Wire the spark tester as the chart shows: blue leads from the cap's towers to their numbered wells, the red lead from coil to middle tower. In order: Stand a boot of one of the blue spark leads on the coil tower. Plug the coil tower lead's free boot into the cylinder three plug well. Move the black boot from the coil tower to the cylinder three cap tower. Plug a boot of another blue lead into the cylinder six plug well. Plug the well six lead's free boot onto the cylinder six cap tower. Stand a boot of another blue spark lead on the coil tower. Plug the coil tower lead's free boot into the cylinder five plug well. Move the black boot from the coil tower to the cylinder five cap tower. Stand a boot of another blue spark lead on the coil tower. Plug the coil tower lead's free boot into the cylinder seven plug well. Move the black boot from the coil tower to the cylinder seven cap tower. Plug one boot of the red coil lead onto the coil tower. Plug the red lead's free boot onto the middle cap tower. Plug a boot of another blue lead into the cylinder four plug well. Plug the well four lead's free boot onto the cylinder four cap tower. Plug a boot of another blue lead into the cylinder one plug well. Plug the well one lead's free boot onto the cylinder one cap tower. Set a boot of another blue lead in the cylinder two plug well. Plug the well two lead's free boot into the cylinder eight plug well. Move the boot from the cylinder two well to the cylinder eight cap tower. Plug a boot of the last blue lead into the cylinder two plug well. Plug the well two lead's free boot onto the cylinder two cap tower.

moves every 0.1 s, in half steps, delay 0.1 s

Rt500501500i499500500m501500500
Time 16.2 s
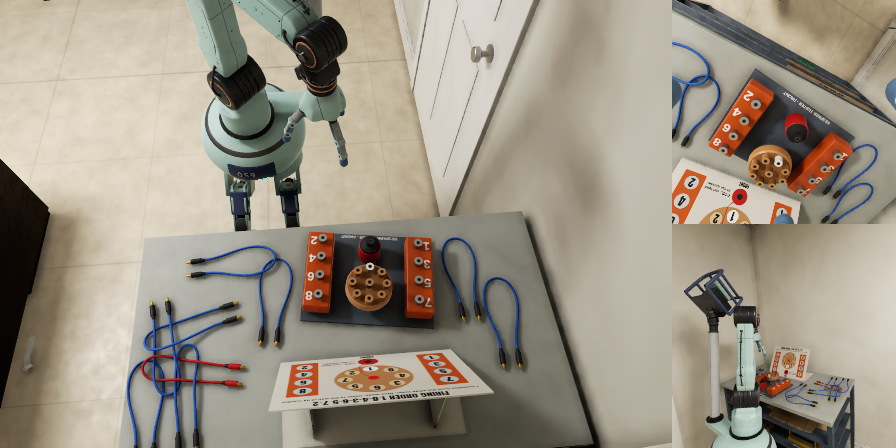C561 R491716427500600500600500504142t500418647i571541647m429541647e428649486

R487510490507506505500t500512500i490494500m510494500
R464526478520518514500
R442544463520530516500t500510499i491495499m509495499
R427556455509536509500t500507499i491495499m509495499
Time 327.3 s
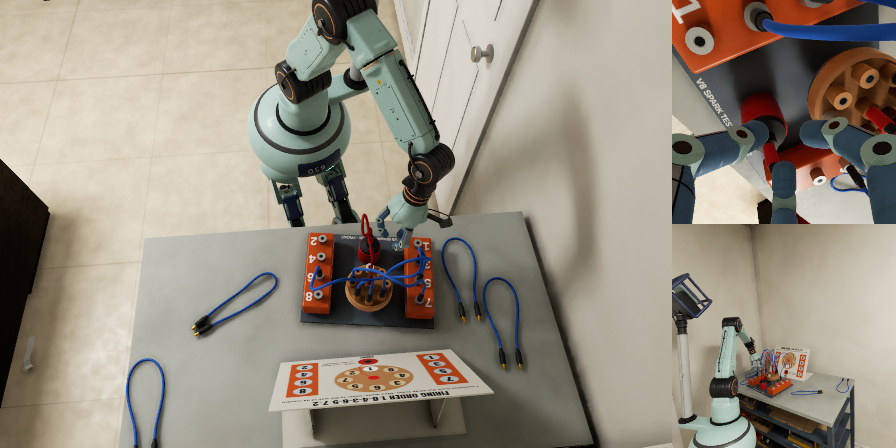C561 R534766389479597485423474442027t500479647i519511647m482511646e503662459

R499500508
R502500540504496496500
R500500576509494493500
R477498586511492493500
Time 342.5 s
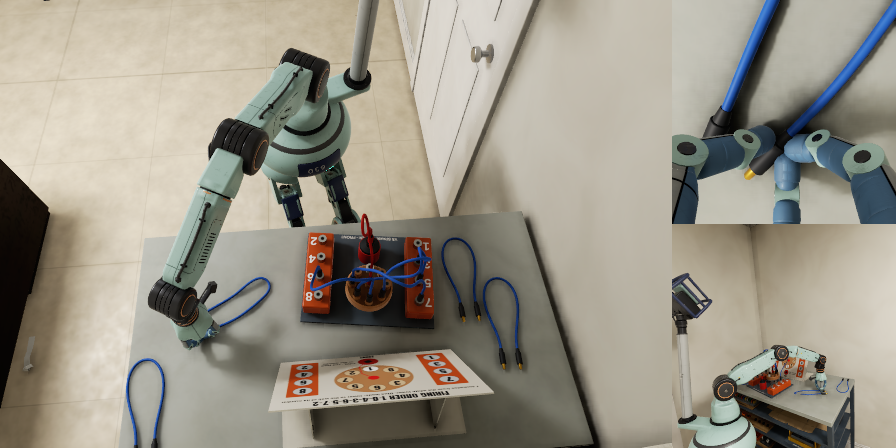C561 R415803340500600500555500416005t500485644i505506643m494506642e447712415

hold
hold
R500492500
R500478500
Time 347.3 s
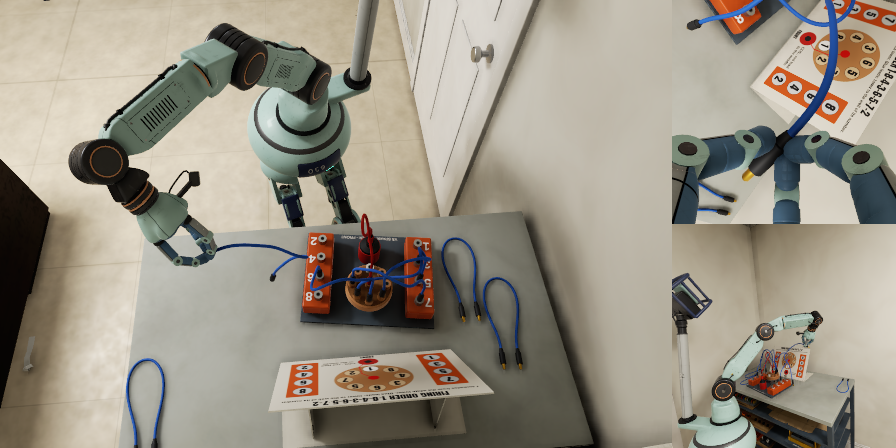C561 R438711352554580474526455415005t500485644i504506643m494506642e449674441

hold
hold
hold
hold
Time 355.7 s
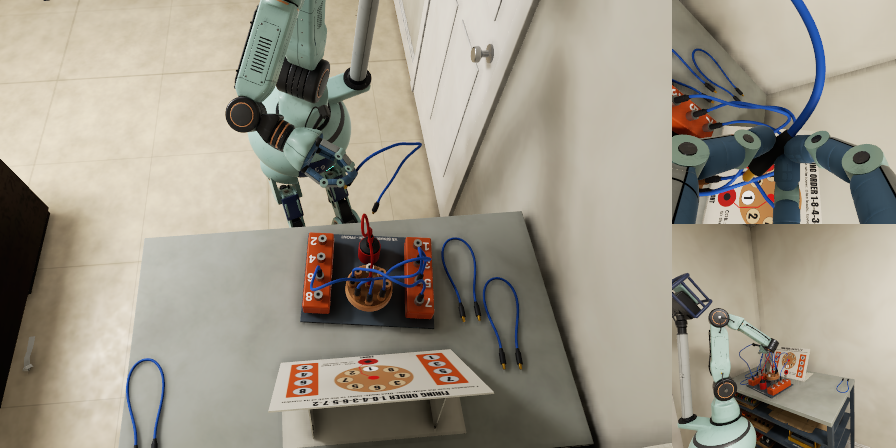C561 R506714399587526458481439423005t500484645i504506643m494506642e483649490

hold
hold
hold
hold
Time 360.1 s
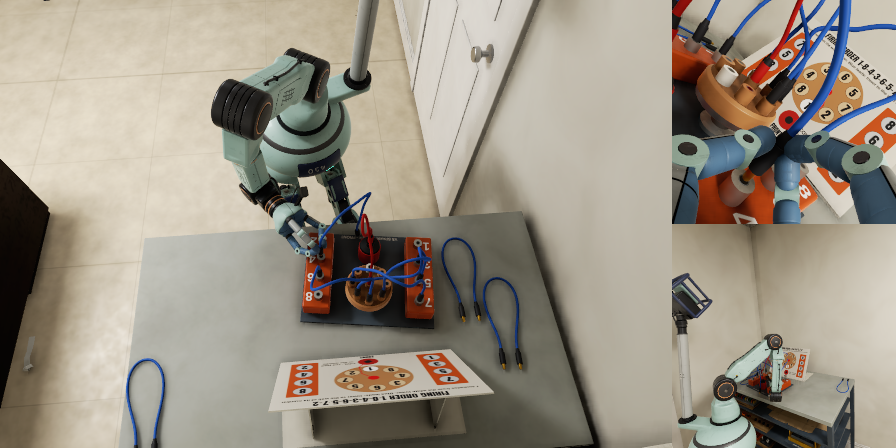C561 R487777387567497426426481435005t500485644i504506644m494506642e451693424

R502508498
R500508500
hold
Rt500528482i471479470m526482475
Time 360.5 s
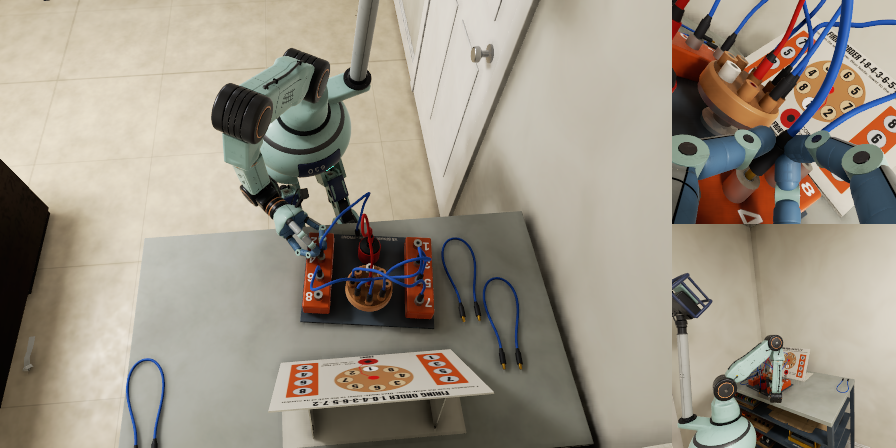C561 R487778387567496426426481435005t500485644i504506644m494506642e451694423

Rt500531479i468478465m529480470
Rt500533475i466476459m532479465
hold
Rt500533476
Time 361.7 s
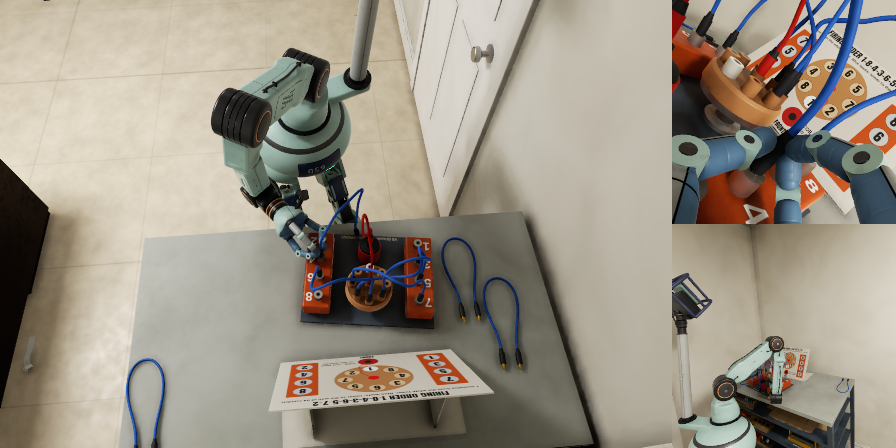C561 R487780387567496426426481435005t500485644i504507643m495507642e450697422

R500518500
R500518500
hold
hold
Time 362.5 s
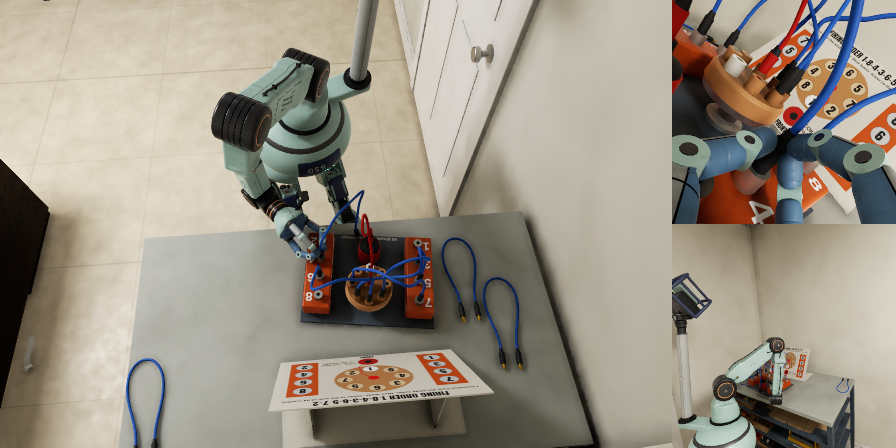C561 R487781387567495426426481435005t500486644i506507644m496507642e450699420

R498510500
R498504502t500532477i465476460m530479466
R498504502t500524485i473481474m522483479
Rt500506497i495493494m503495496
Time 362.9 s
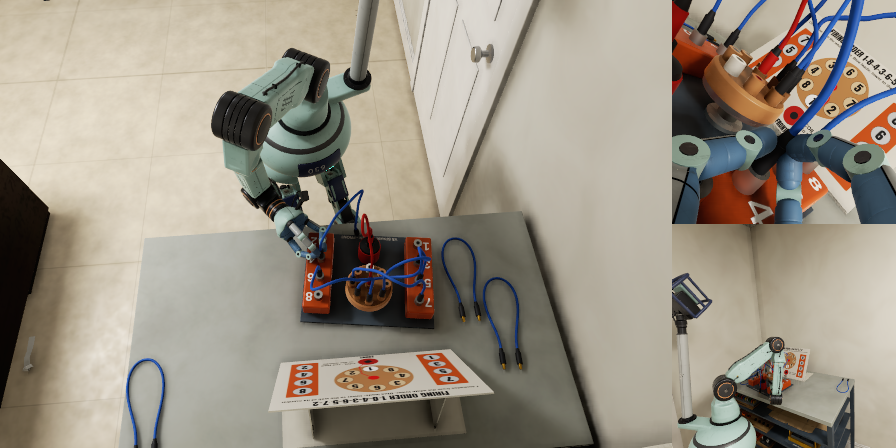C561 R487781387567496426426481435005t500486644i505507644m495507642e450698421

Rt500492502i513504502m486504504
R500504500t500490502i516505502m484505504
Rt500490502i516505503m485505505
Rt500495501i511503502m492503502
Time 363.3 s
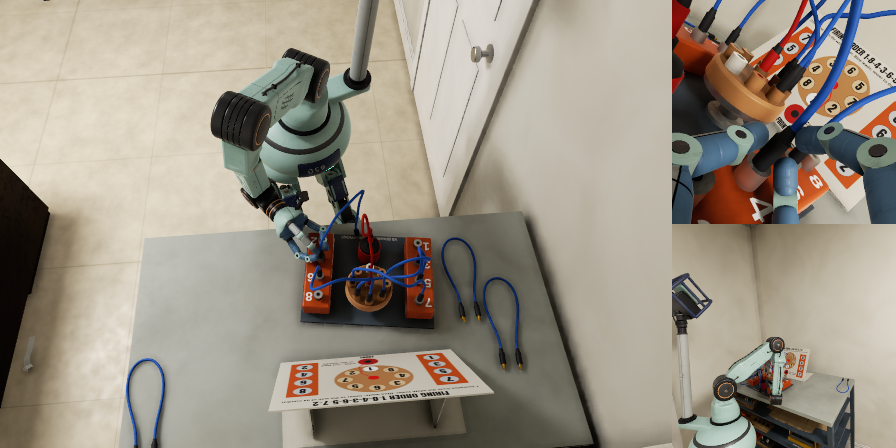C561 R487781387567496426426481435025t500477646i517511645m483510645e450698421

Rt500499500i503501501
Rt500501500i499500500
Rm497500501
R498500502504500500500t500501500
R489498513524500502500m496500501
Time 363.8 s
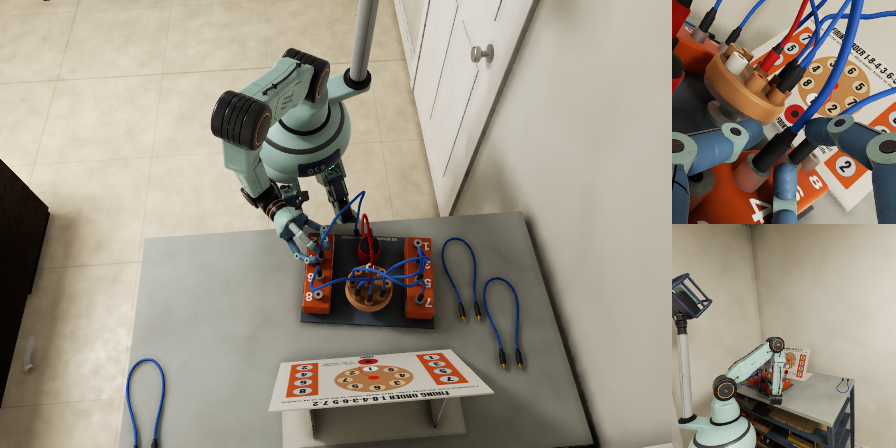C561 R487781387567497426426481435033t500475646i522512647m481512646e450698421

R479492526546498505500
R474486542560498508500m498500500
R477482552565496516500m501500500
R496478558567490529500
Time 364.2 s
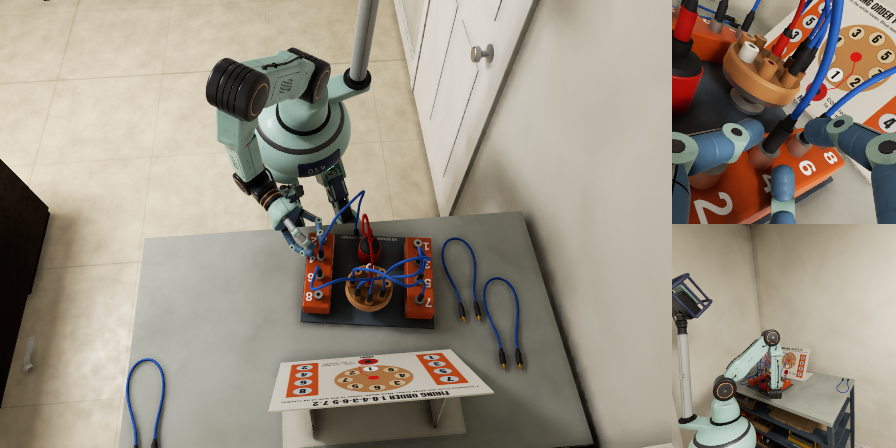C561 R483780392567520429427498431034t500476646i521512646m477512647e450681433

R516474562568482541500t500499500i501500500
R532472563557474552500
R542470564544468559500
R548470565534462558500
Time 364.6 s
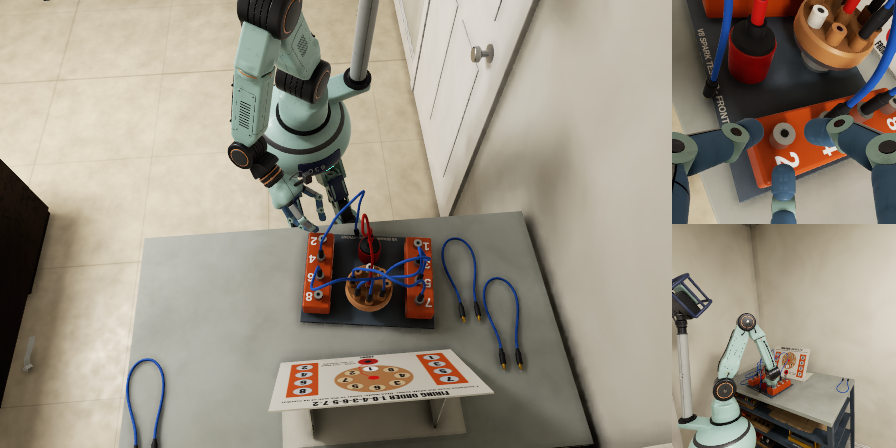C561 R486777407561567457434512426034t500475646i522512646m478512647e470656463

R550470565529460555500
R551474555523458553500
R552482541517460550500
R552490523506464543500
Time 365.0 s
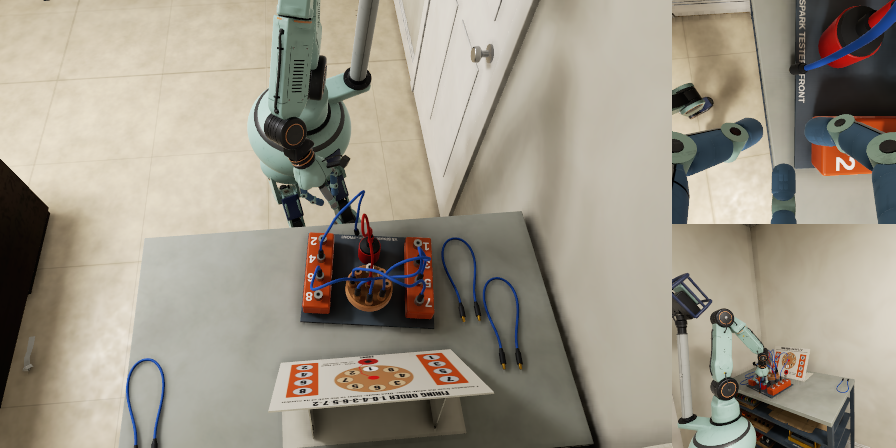C561 R495771422534593488453506412034t500475646i522512647m478512647e482649487

R551498509492466535500
R550502501485470531500
R550502499481474526500
R542504498476480518500
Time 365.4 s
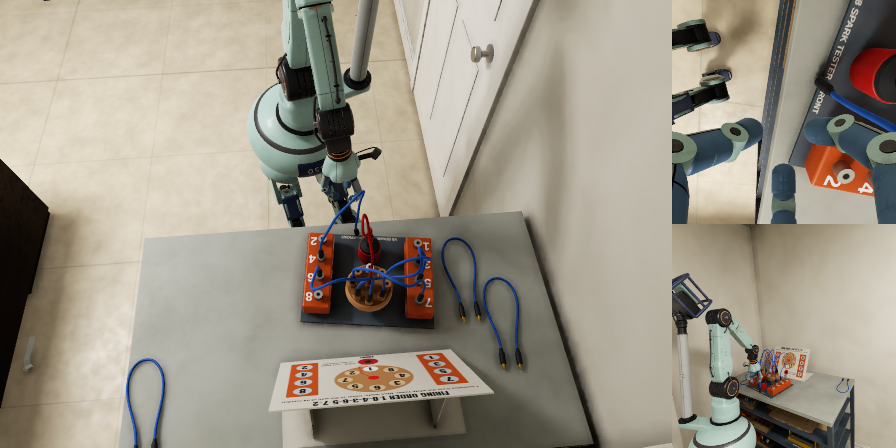C561 R506771425507599490477492403034t500475646i522512647m478512647e481649491

R534504499473486509500
R522502500480492502500
R508500501
hold
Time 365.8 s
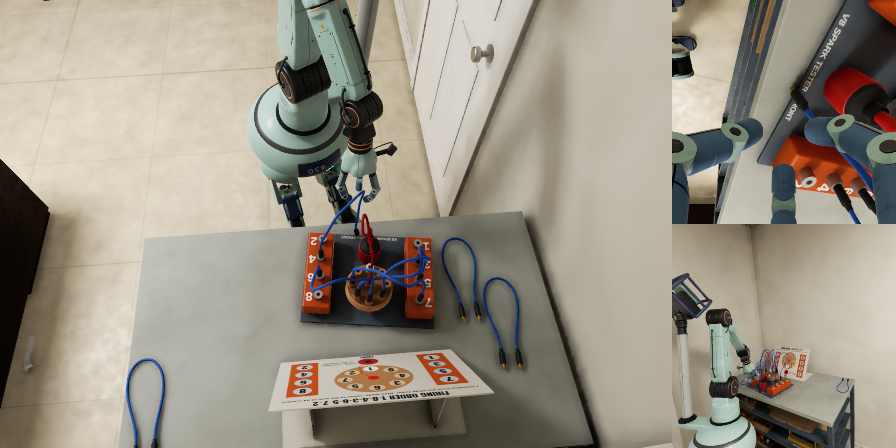C561 R513771424500597475489475404034t500475646i522512647m478512647e480649491

hold
hold
hold
R497524490500498496500t500501500i499500500
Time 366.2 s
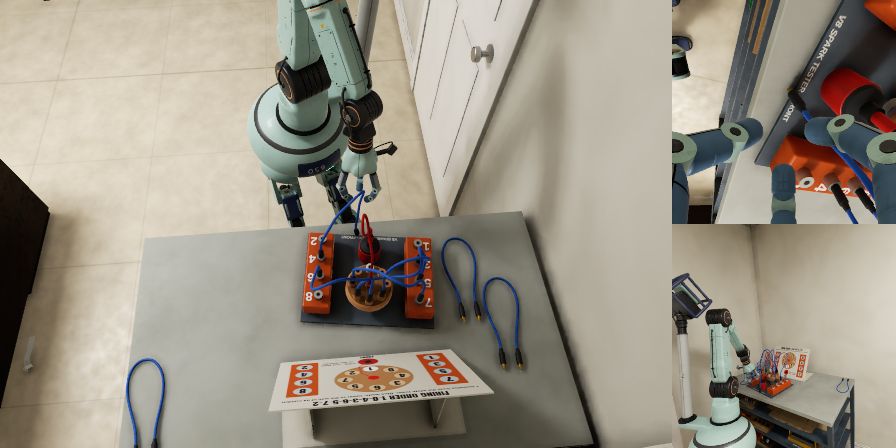C561 R513771424501596473489473404034t500475646i522512647m478512647e479649492

R494548479499496494500
R493564469497494492500
R493570465495494491500
R495566465497496494500
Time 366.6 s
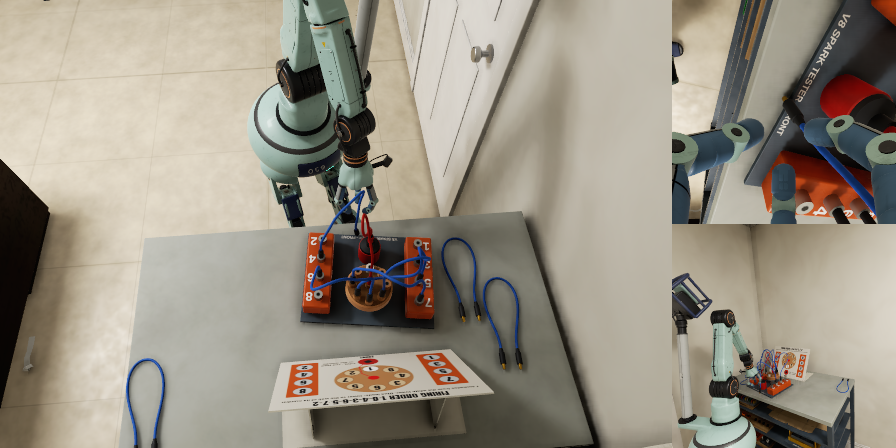C561 R512780420505596472491473404033t500476646i521512646m478512647e484650483

R499556468498498496500
R501540474498498498500
R500526482
R499516490
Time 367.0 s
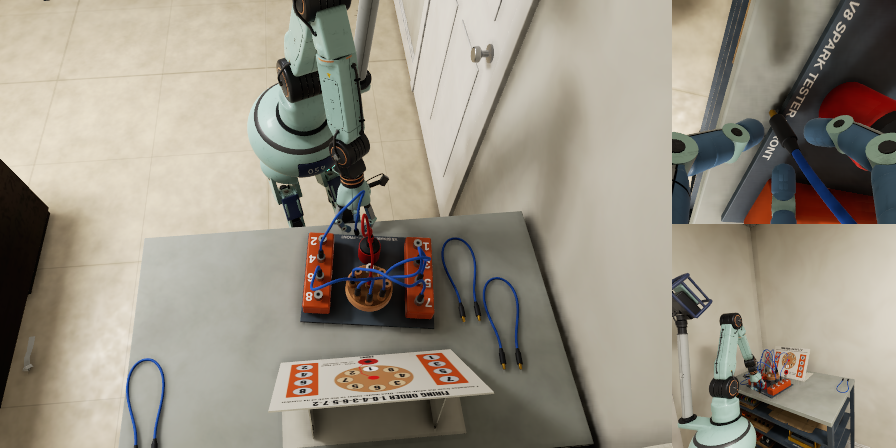C561 R512793413509595471492472404033t500476646i521512646m478512647e491655467

R501512494
R500508496
R500506498
R500504500
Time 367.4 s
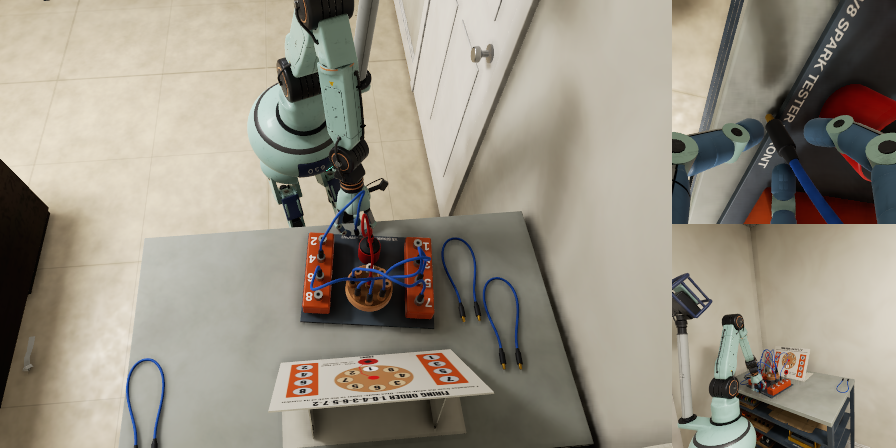C561 R512795411510595471492472404033t500476646i521512646m478512647e492657463

hold
hold
R500500500498502500500
hold
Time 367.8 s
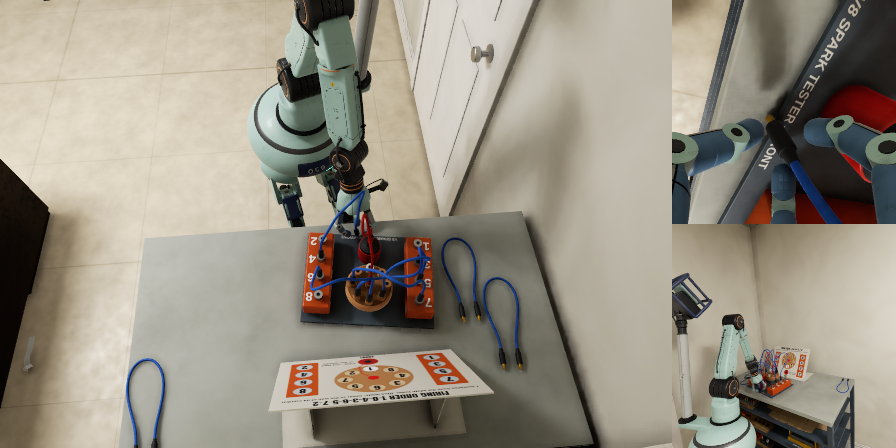C561 R512796411510595471492472404033t500476646i521512646m478512647e492657463

hold
R498504496500500500500t500504500i496498500m504498499
R499508494t500508497i490494496m512494495
Rt500504500i497498500m505498500
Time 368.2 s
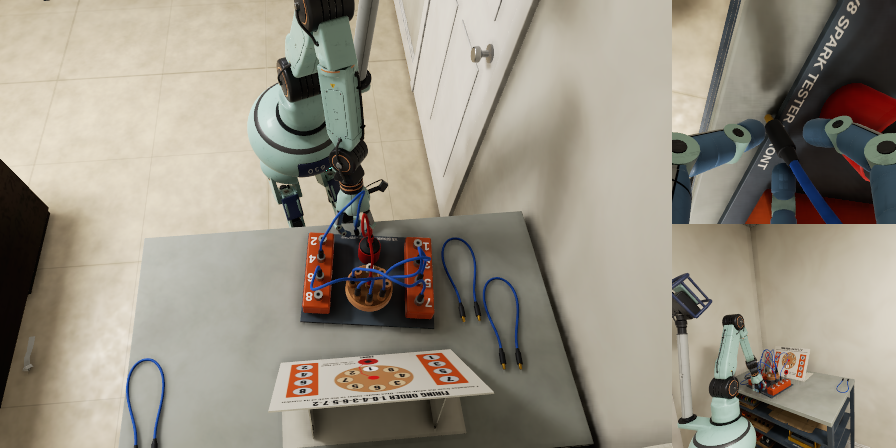C561 R512796411510595471492472404032t500477646i520512647m479512647e492658462

R500502498t500503501i497498501m503499501
Rm501499502
Rt500504501i497498501m503498501
Rt500499500i496497500m504497500
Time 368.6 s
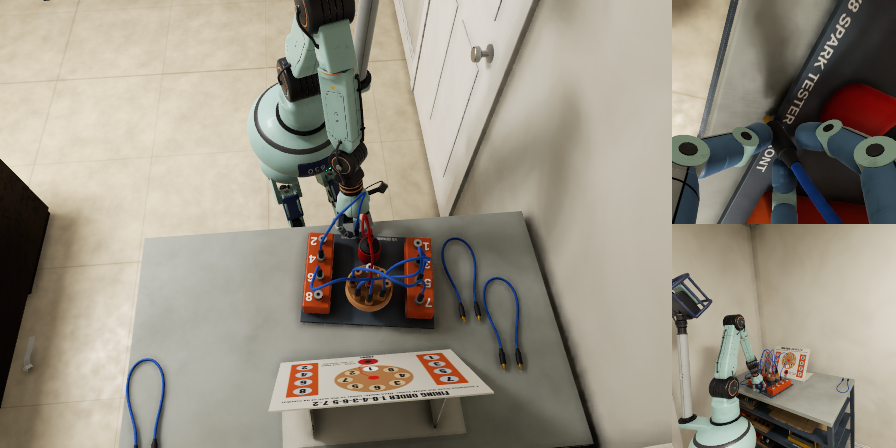C561 R512797410510595471492472404018t500482647i515509647m486508647e493658461

Rt500505497i493496496m506496496
Rt500508497i491495496m508495496
Rt500509497i492496496m507496496
Ri492495496m508496496
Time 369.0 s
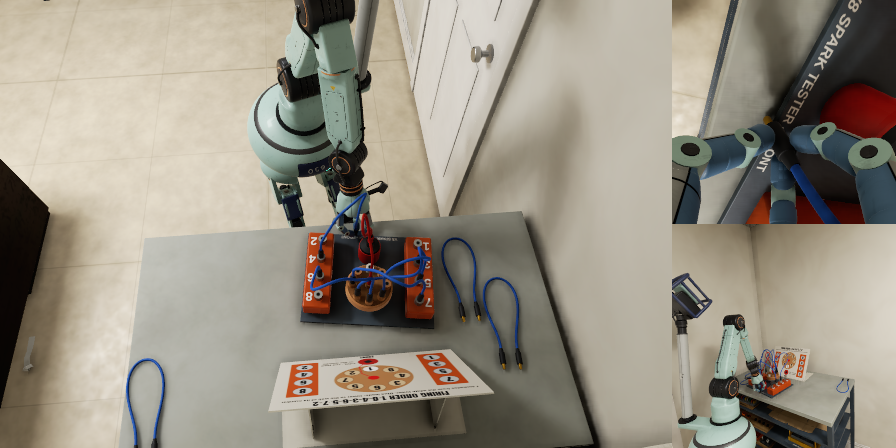C561 R512797410510595472492472404012t500484646i512507646m489506646e493658461

Rt500509496i491494495m509495495
Rt500509496i490493494m510495494
Rt500510496i489493494m511494494
R500496498t500511495i488493493m512494493
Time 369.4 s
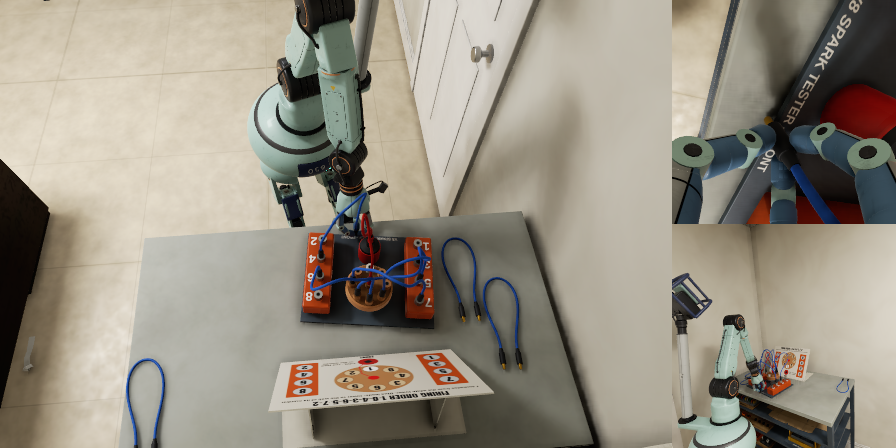C561 R512797411510595472492472404011t500485646i511507646m490506645e493658461

R500484498500502500500t500512494i487492492m513493493
R500472498500506500500t500513494i486492492m514493492
R504450498502512502500t500514493i485491490m514492491
R510426499504520504500i484490490m515492491
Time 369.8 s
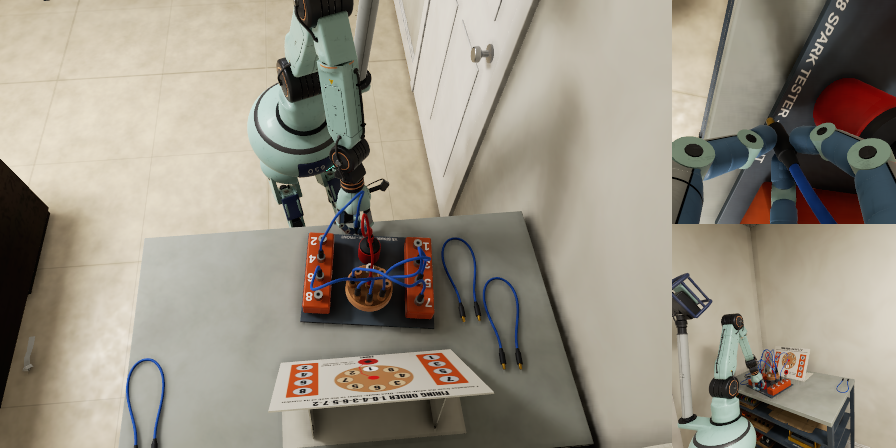C561 R512793410508595471489472405010t500486646i511507646m490506645e492657464

R520414504503526506500t500514492i483489489m516491489
R532414501501530506500t500515492m517491489
R547428491501532506500t500516491i482488488m518490488
R563442476501530506500t500517491i481488487m519490488
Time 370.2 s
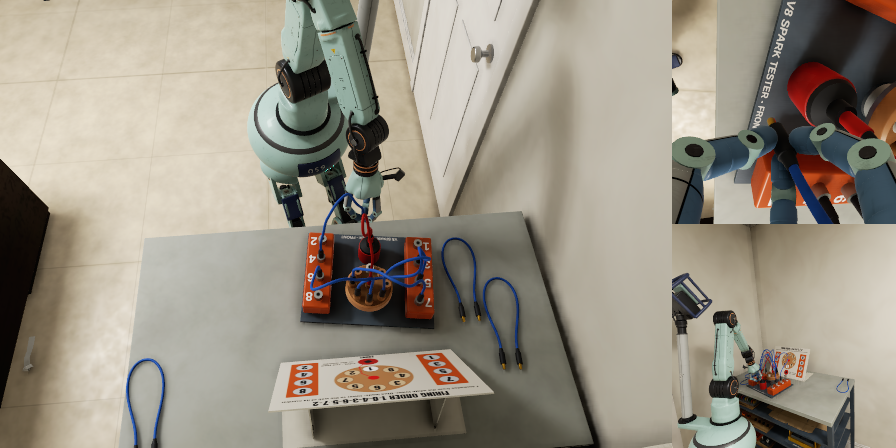C561 R517774410499596472470473408009t500486646i511507646m490505645e487652478

R570460461499528508500i480487486m520489486
R572474447497528508500t500518490i479487485m521489486
R557482431497530506500t500519489i478486484m522488485
R536486419497528506500t500520489m523488484
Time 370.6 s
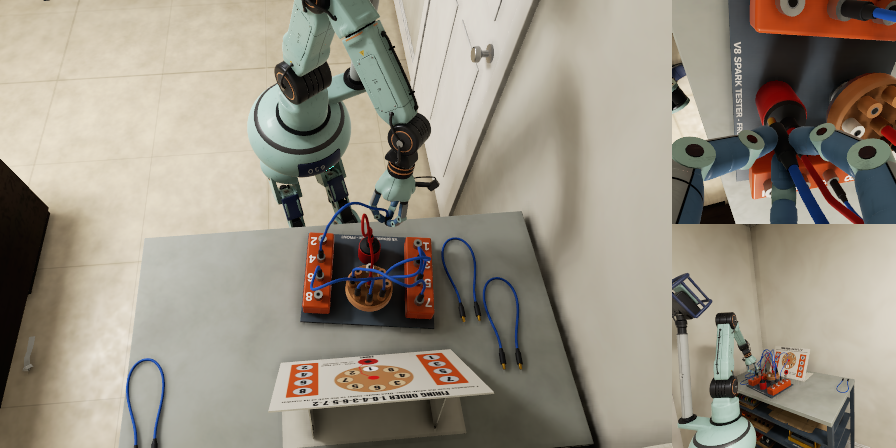C561 R530767403488596473455470416009t500486646i511506645m490505645e494654473

R515490413495528506500t500520488i477485483m523487483
R501492408493526505500t500521487i476485482m524487482
R492496415493522505500t500522487i475484481m525486481
R489500427493518505500
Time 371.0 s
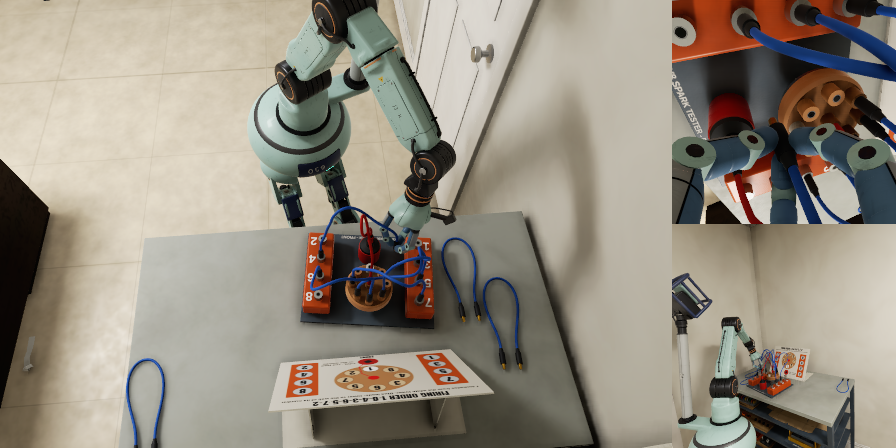C561 R534764382478594474438466430009t500487646i510506645m490505645e503661460

R486502438496514504500
R483504444496512504500t500520488i477485483m524487483
R483506452496510504500i476486482m524487482
R488506463496508502500
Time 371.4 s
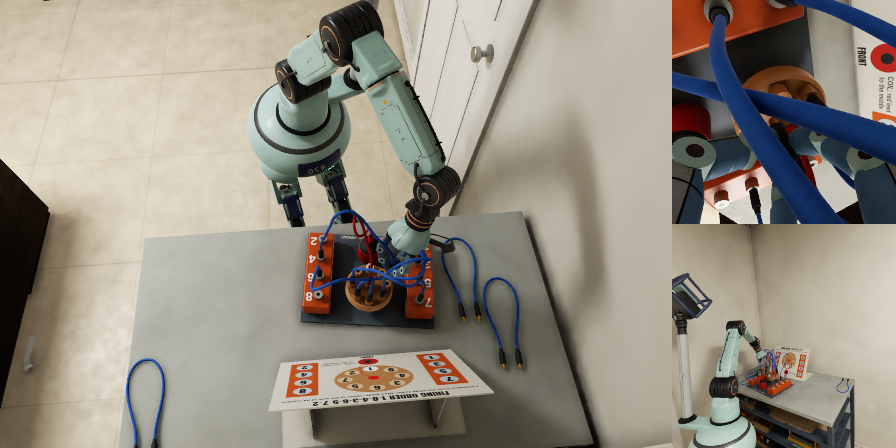C561 R531764370472593474432462437009t500487646i510506645m490505645e506668451

R492502477
hold
R500500500
hold
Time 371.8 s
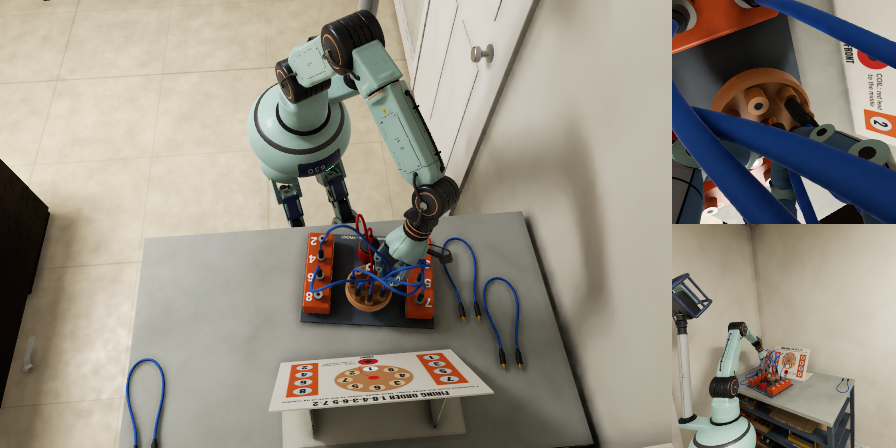C561 R530765364471592474430461440009t500487646i510507645m490505645e507670447

hold
hold
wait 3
R502508500504500502500
R504516502508500505500
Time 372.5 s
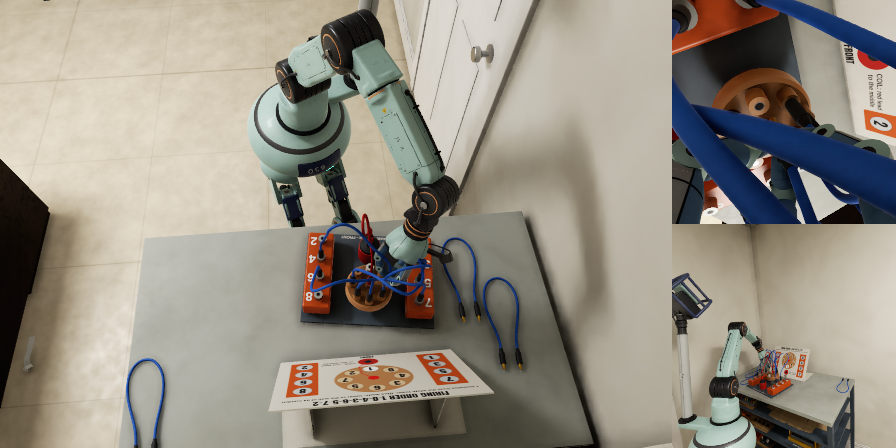C561 R530765364471592474430461440009t500487646i510507645m490505645e507670447

R506524503510500505500
R504524502508500503500
R500520502
R494512501
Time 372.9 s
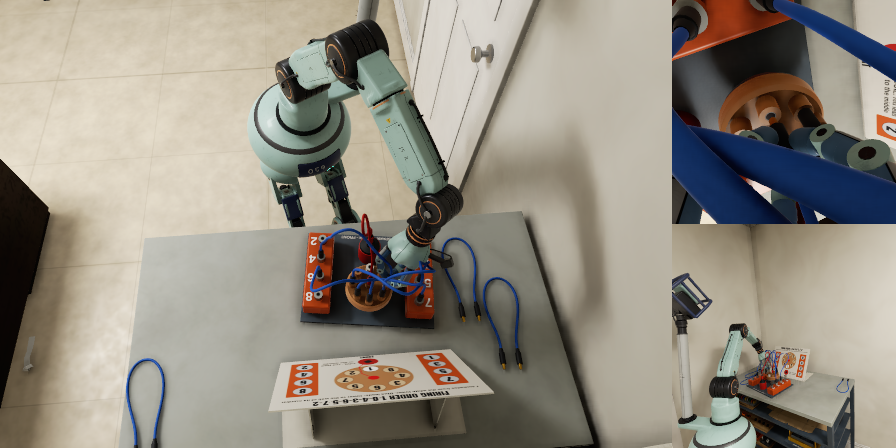C561 R530770365469593479431463438009t500487646i510507645m490505645e509674444

R492508501
R494506499
R498508500
R500508500
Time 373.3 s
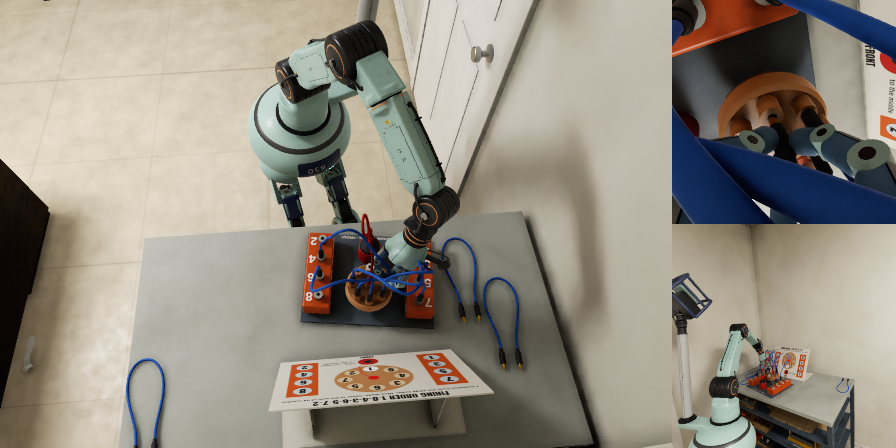C561 R529771365469593479431463438009t500487646i510507645m490505645e509674444

R500510498t500523486i473483478m528484478
R500512498t500526483i470481473m531482473
Rt500529480i467479469m534481468
hold
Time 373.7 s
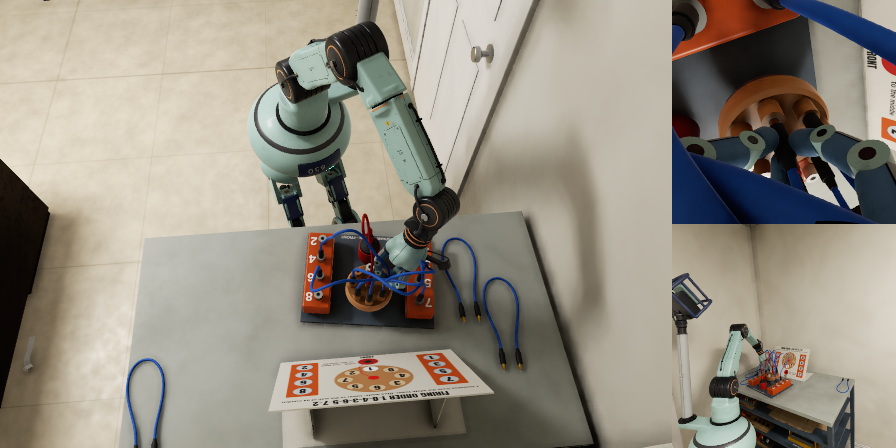C561 R530772365469593479431463438008t500487645i509507645m490505645e509674444

Ri467479468m535481467
Rt500529479m535480466
R498506500i466478467m536480466
R498512500t500530479m536480465
R498516500t500530478i465477465m537480463
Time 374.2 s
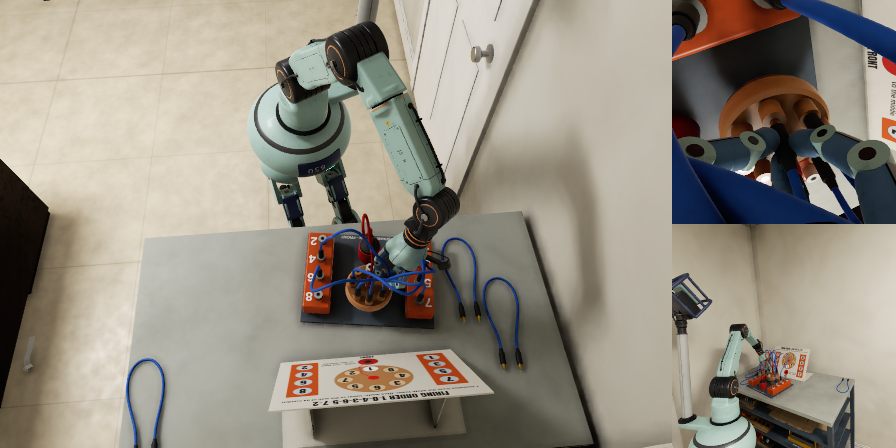C561 R530772365469593479431463438008t500488645i509507645m490505645e509674444

R498518500
R498520500
R498524500t500531478i464476463m538479461
R498528500t500531477i463475461m539478459
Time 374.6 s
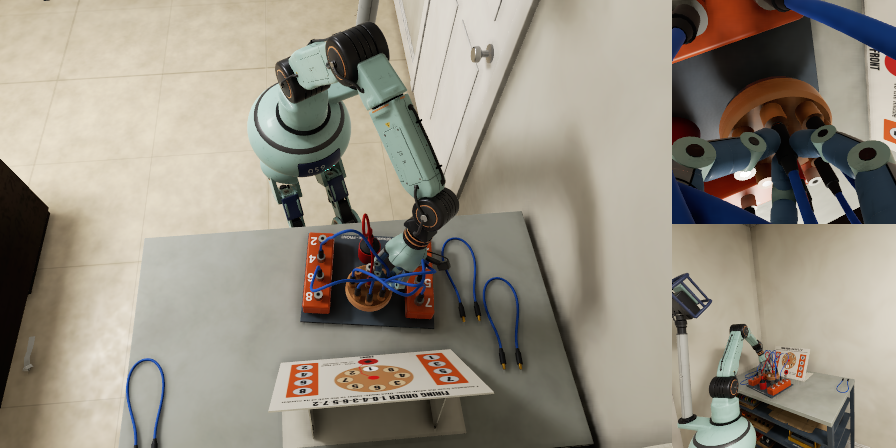C561 R530774366469593479431463438007t500489644i509508644m490506645e509675443

R498530500t500532475i462475459m539477458
R498528500m539477459
Rm539477458
R496528500
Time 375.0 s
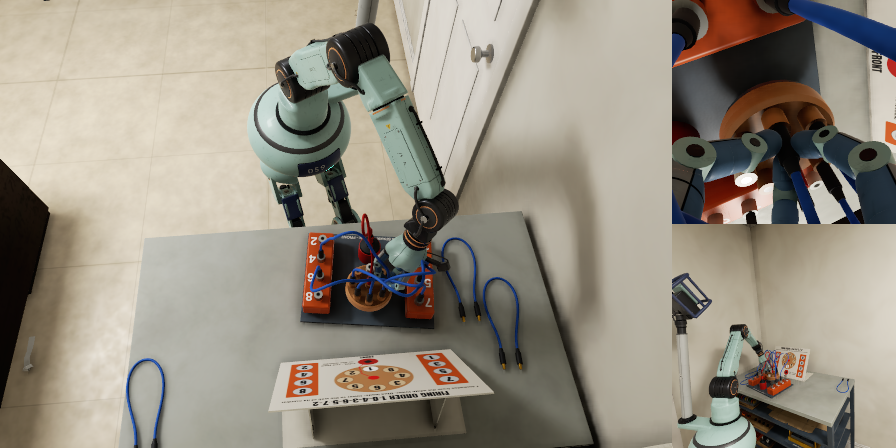C561 R530775365469593478431462438007t500490643i509509644m490507645e510675443

hold
hold
R496516500
R498508500t500524484i469478472m532480471
R498506500t500509496i487492493m513492493
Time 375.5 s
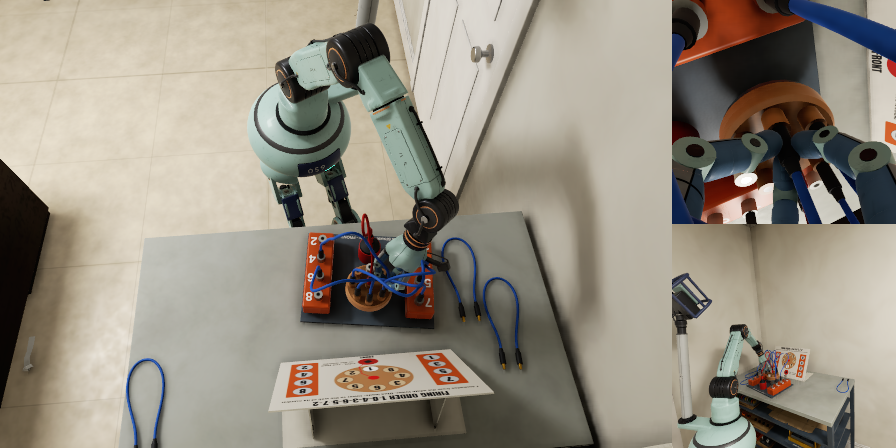C561 R530775365469592478431462438007t500490643i509509644m490507645e510675443

Rt500499499i500501500m500501500
Rt500498499i502502500m498502500
Rt500497500i503502500m497502500
Rt500497500
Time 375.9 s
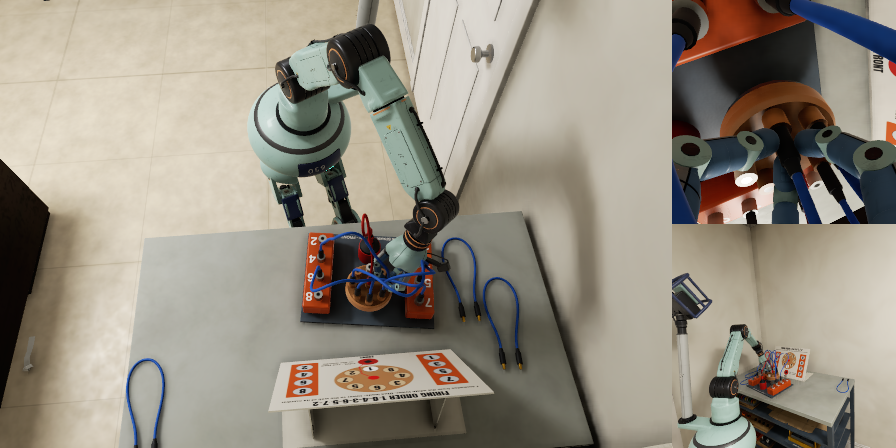C561 R530775366469593479431462438013t500487643i511511645m488508645e510675443

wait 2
Rt500498501i503500500m497501500
Rt500496502i504500501m496501501
R500498500t500495503i504499501m496501501
R506490505i503500501m497501501
